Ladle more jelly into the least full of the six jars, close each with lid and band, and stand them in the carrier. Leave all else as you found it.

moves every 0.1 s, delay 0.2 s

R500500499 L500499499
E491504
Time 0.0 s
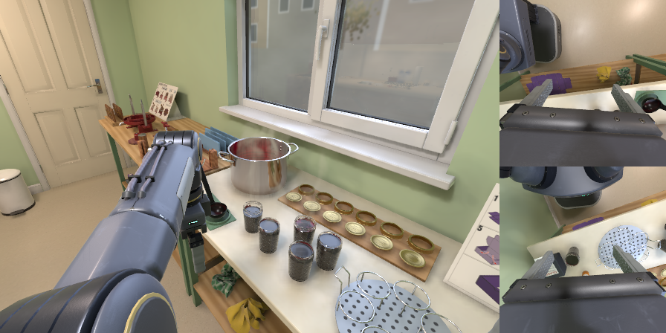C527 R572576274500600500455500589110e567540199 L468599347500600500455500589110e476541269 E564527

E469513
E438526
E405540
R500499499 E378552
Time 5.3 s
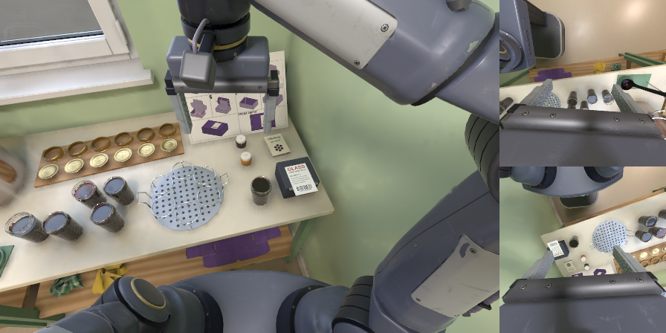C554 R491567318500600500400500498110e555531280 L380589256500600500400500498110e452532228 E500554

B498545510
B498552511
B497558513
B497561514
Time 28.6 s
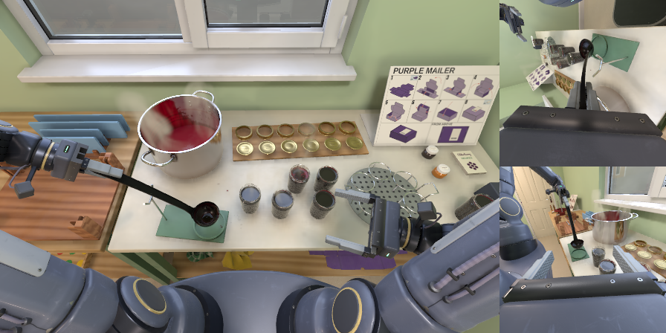C554 R546625309407515534534500594110e586540282 L420624332577563508436577506008e407542272 E500554

hold
L500511499
L500523499500499500500
L500524499
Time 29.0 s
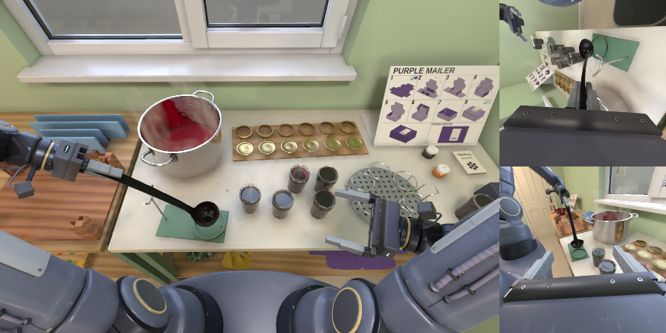C554 R546625309407515534534500594110e586540282 L420624332577563508436577506008e407542272 E500554

L500518499
L501514499
L501512499
hold
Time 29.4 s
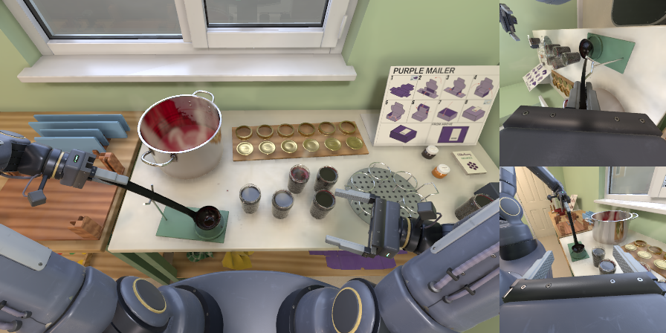C554 R546625309407515534534500594110e586540282 L420633332577563508436577506008e404545276 E500554

L500501499
hold
hold
hold
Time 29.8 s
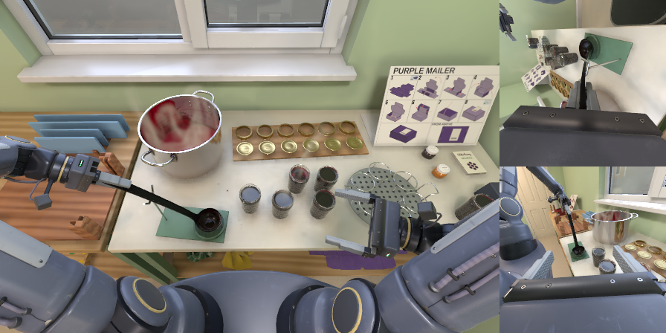C554 R546625309407515534534500594110e586540282 L420636332577563508436577506008e403546277 E500554

hold
hold
R500500499501500500471 L500499499501500501540
L500499498501500501540
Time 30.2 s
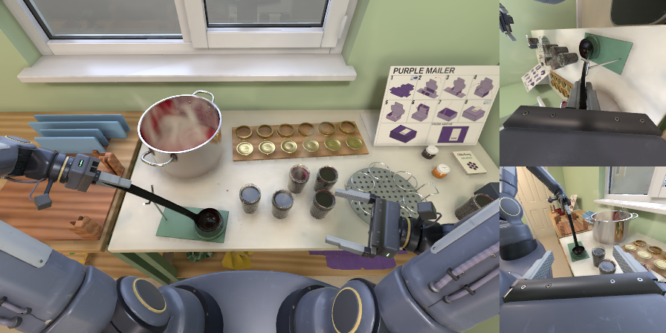C554 R546625309407515534534500594110e586540282 L420636333577563508436577506008e403546277 E500554

L500500499500500500540
L500500499500500500540
L500499499500500500540
L501499499500500501540
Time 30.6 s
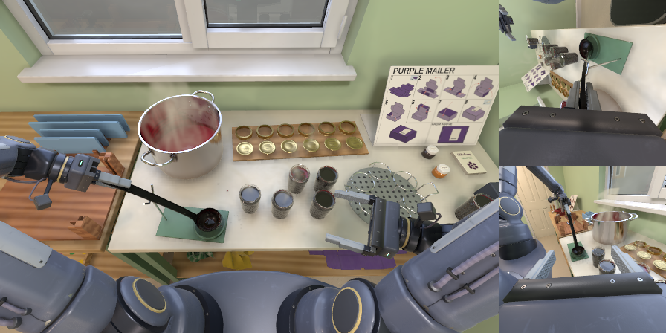C554 R546625310407515534534500594103e586540283 L420636332577563508436577506011e403546277 E500554

L500499499500500501534
hold
hold
hold
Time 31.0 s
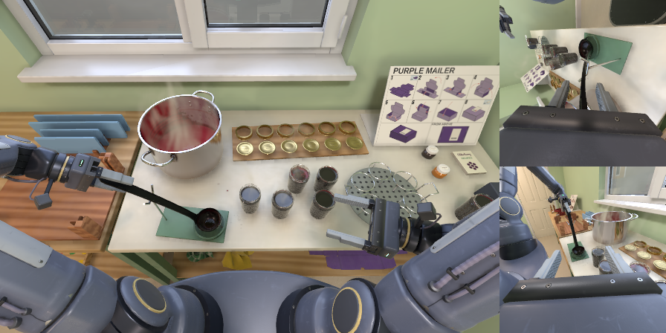C554 R546625309407515534534500594081e586540282 L420636333577564508436576506048e403546277 E500554

hold
hold
R500500500 L500499498
R493506513498504496500 L488489497
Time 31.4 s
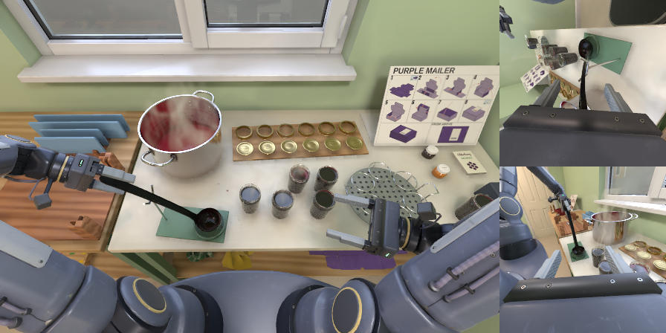C554 R546625310407515534534500594081e586540283 L420636333577564508436576506081e403546277 E500554

R484514530496508491500 L472476496
R476520542494510488500 L461465496500498500500
R473523549493512487500 L460460496500495500500
R473524552493513486500e478497516 L479453499499483501500
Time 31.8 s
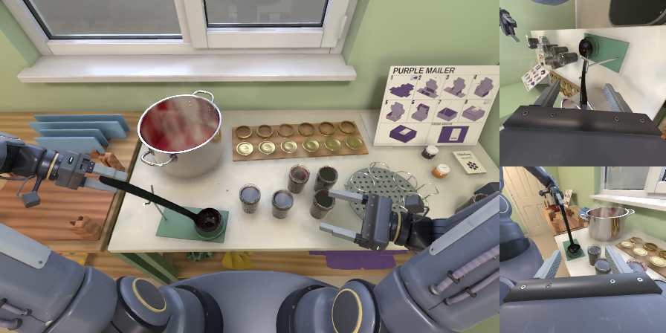C554 R542628316410521538539500592081e584539282 L414631332576564508436576506081e403545276 E500554

R473525552492514486500 L504449502496470502500
R474524551491514487500 L525458503493467503500
R475524550491514488500 L536475502490471503500
R474524552491514488500 L540488502487476502500
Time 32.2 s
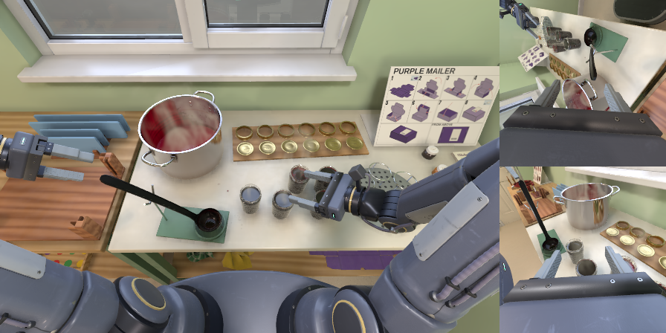C554 R532637335422540548553500585081e576538289 L405615331573565521435575493081e412538265 E500554

R473524552490513489500 L539498500485480501500
R473523551489513490500 L535503499484483499500
R473523550489514490500 L533505498484485497500
R472524550489514490500 L532506497483487494500
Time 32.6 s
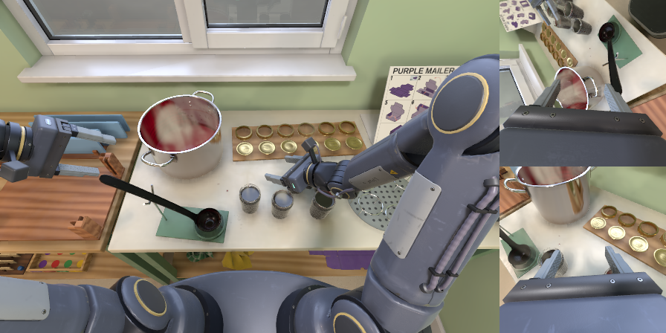C554 R518649360443561555570500572081e561540300 L421606333557574536444567451081e425532250 E500554

R474523548490513492500 L529506497483489492500
R474523549490513492500 L529506497483489491500
R475523548489513493500 L528506498484490489500
R478521543490512494500 L527506498485490487500
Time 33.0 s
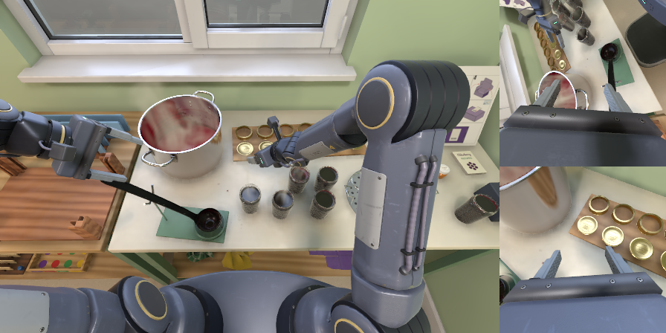C554 R508658379461575553581500559081e547549312 L434608333555578530459557429081e426532248 E500554

R481518537491510496500 L527505498485490486500
R488511521495506498500 L525503498486491485500
L525503498487490483500
R500499500 L524503498488490482500
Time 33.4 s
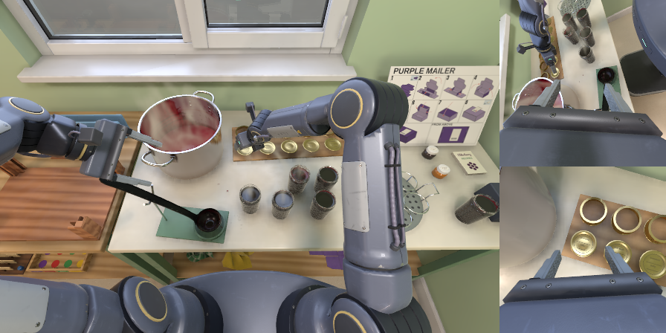C554 R496669399479587545591500542081e546566327 L446612332566572520482541411081e423532252 E500554

L523502499489490481500
R501499500500500500500 L522501500491490480500
L521500501492489480500
L521499501493489479500
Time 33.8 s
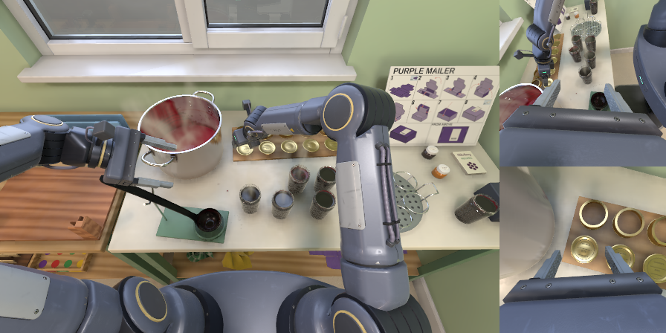C554 R495670401481588544591500540081e545569329 L457613332581556519505525403081e419534258 E500554

L521498501493489478500e486509515
L518497501495489479500
L515497501496489481500
L510497500498493488500
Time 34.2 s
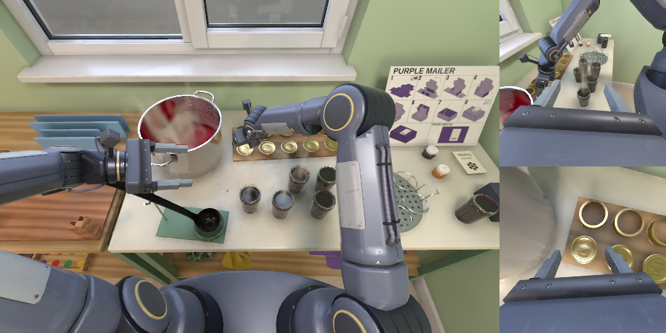C554 R495670402481588544592500540081e545569329 L466613333591531528527509404081e415536264 E500554

hold
L502499499
L501500499500500500500
R500500499
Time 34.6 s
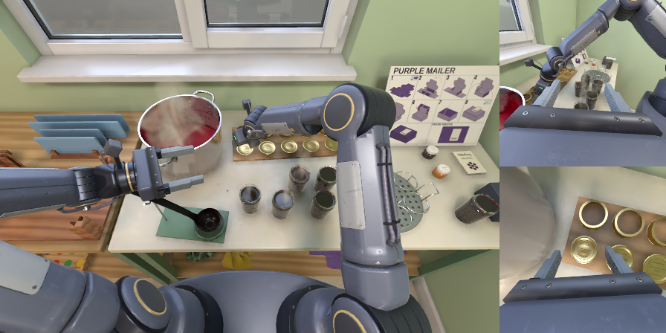C554 R495670402481588544592500540081e545569329 L470612334592515537538500407081e411539268 E500554

R499509505
R497519511 L501499498
R498523509 L501499499
R500520504
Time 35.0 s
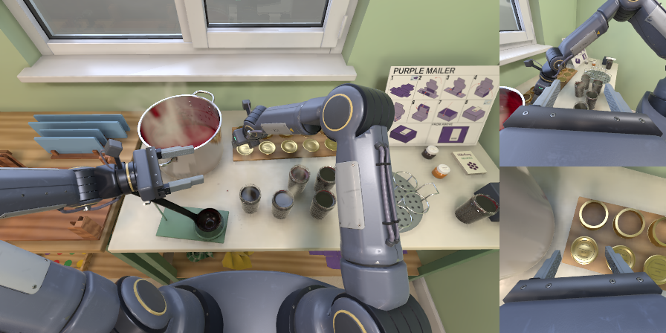C554 R494671403481588544592500540081e545571330 L470612334592515537538500407081e411539268 E500554

R501515500
R500509499
R500505498
hold
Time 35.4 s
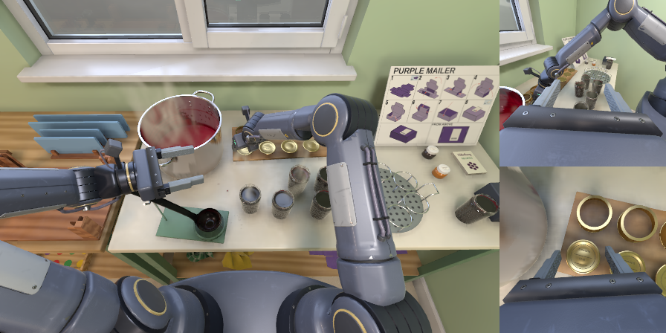C554 R494680405481588544592500540081e543578333 L470612334592515537538500407081e411539268 E500554

hold
hold
hold
hold
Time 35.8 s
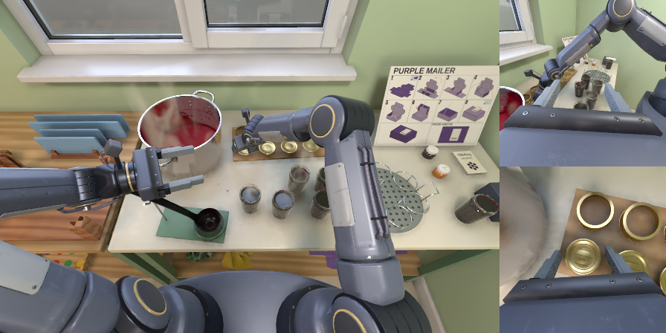C554 R494682405481588544592500540081e542579333 L470612334592515537538500407081e411539268 E500554

hold
hold
R501498499500500500482
hold
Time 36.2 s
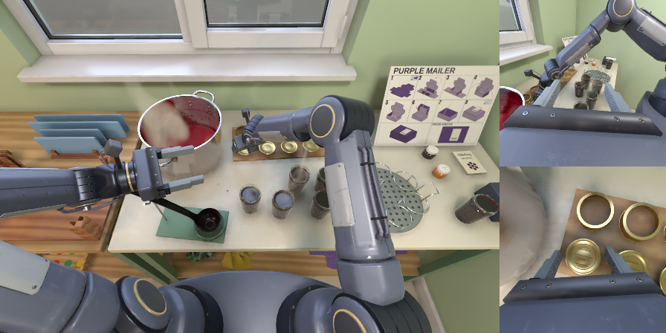C554 R494682405481588544592500540081e542579333 L470612334592515537538500407081e411539268 E500554

R501499499
hold
hold
hold
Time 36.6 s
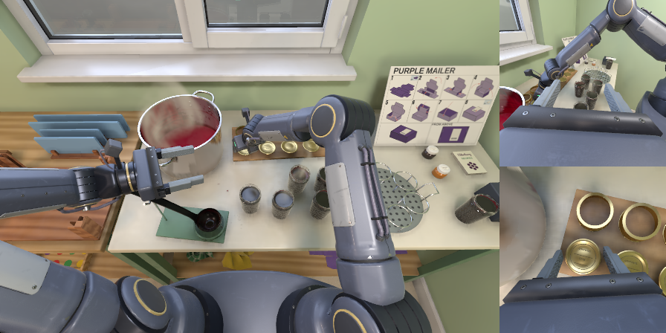C554 R494682405481588544592500540067e542579333 L470612334592515537538500407081e411539268 E500554

R501497499
R501490499
R502482496500497500500
R504479488500490500500e519485494
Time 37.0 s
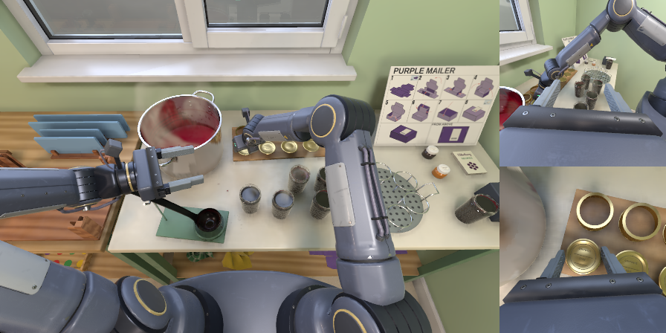C554 R494681405481588544592500540066e542578333 L470612334592515537538500407081e411539268 E500554

R509479477500482500500e535484493
R514477464500474500500
R519474454500467500500
R520473448500463501500
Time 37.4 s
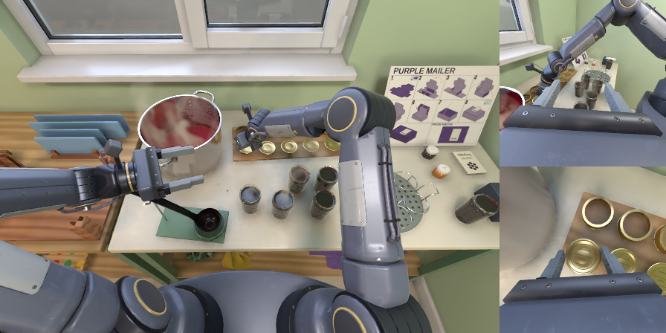C554 R495674400475588541585500553066e551572331 L470612334592515537538500407081e411539268 E500554

R521474446499462501500
R522476444499462500500
R522478445499462500500
R523480444499462500500e542508477
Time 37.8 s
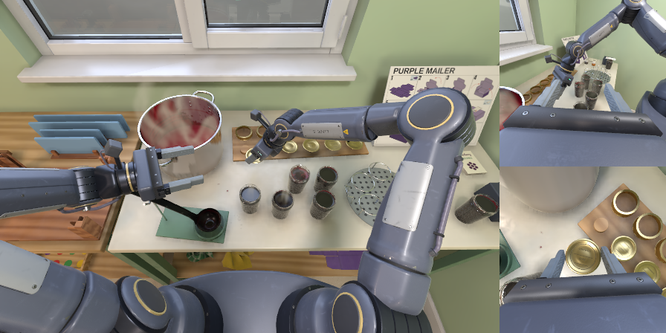C554 R504663379458588523548499588066e581570324 L470612334592515537538500407081e411539268 E500554

R523482447499465501500
R519487455499471501500
R515492466499478500500
R508496482500488500500
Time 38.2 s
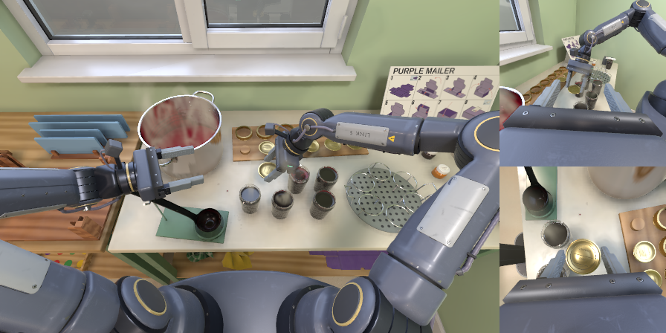C554 R514654357452588499496499600066e599573314 L470612334592515537538500407081e411539268 E500554

R502499494
hold
hold
hold
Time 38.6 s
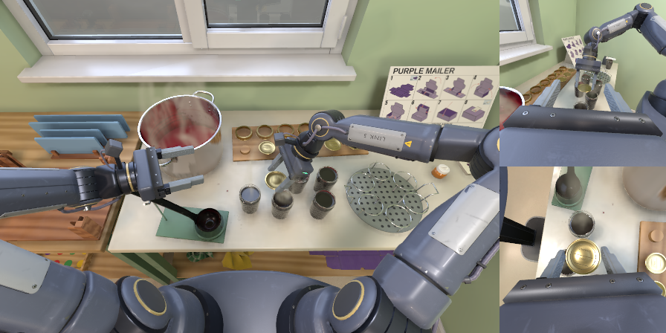C554 R518652348453588489476499597066e604574310 L470612334592515537538500407081e411539268 E500554

hold
R500500499
R499500499
hold
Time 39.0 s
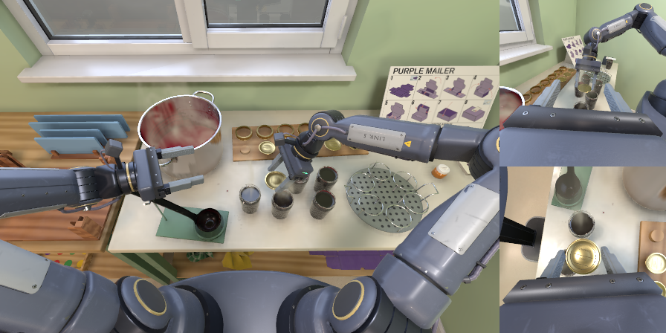C554 R518652348453588489476499597066e604575310 L470612334592515537538500407081e411539268 E500554

hold
hold
R481502494
R462505490
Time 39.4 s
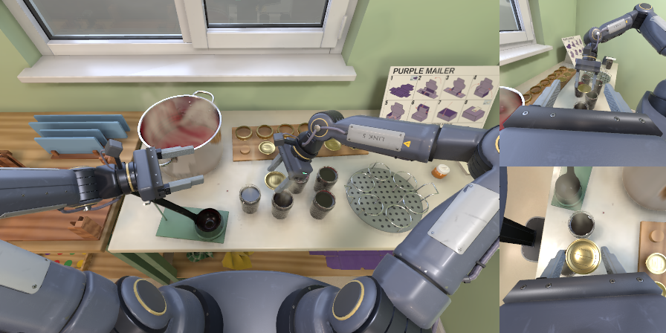C554 R517653348453588489476500597066e604575311 L470612334592515537538500407081e411539268 E500554

R454510488500500499500
R460513489
R475515493
R492514497
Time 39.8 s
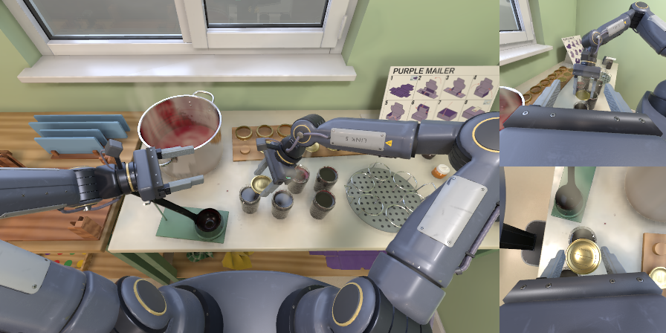C554 R505655345454588489476500597066e596575317 L470612334592515537538500407081e411539268 E500554

R500511499
R501506499
R501503499
hold
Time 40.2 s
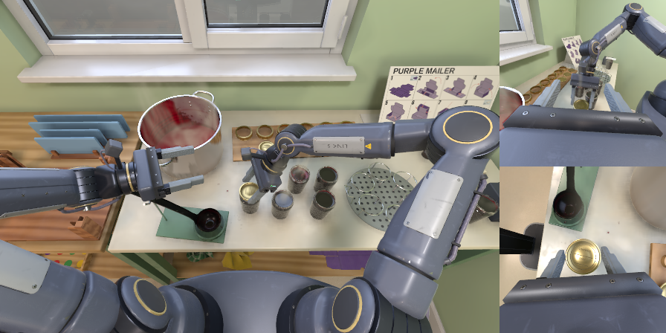C554 R498661343454588489476500597066e591577322 L470612334592515537538500407081e411539268 E500554

hold
hold
R500499499500500500520
hold
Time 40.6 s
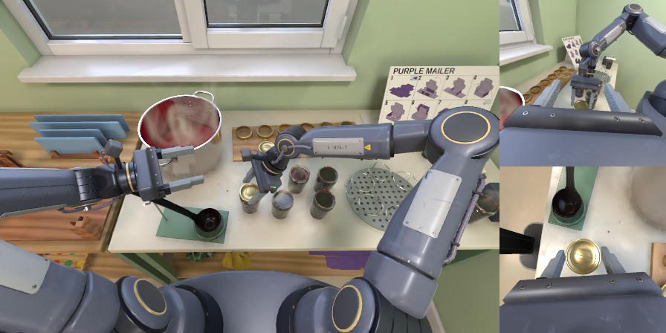C554 R498662343454588489476500597066e591578322 L470612334592515537538500407081e411539268 E500554

hold
hold
hold
hold
